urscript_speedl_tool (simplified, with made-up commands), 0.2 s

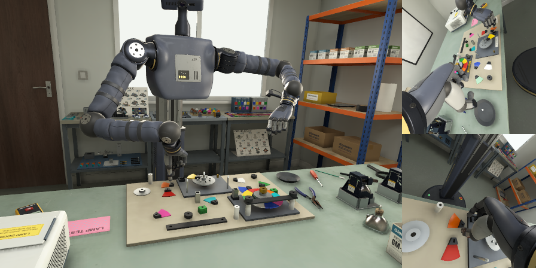R -99 390 894, -1 100 0, 11 0 99, 18, tips 15 24 124, 15 70 126, 7 43 74, -10 41 66, -21 39 60. L 316 255 1016, 0 100 0, 67 0 75, 17, tips 17 -25 106, 17 -69 108, 6 -44 74, -10 -40 66, -22 -39 60. Base. Camera 444, 1 24 97, 100 -3 0

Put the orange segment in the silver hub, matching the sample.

right: speedl(in_tool([0.020, -0.007, 0.042, 0.02, -0.02, -0.21]), a=5)
right: rq_move(207)
right: set_thumb([0.000, 0.000, 0.000])
right: set_index([0.000, 0.000, 0.000])
right: set_middle([0.000, 0.000, 0.000])
right: set_ring([0.000, 0.000, 0.000])
right: set_little([0.000, 0.000, 0.000])
left: speedl(in_tool([0.000, 0.000, 0.000, 0.00, 0.00, 0.00]), a=5)
left: rq_move(210)
left: set_thumb([0.000, 0.000, 0.000])
left: set_index([0.000, 0.000, 0.000])
left: set_middle([0.000, 0.000, 0.000])
left: set_ring([0.000, 0.000, 0.000])
left: set_little([0.000, 0.000, 0.000])
set_base([0.000, 0.000, 0.00])
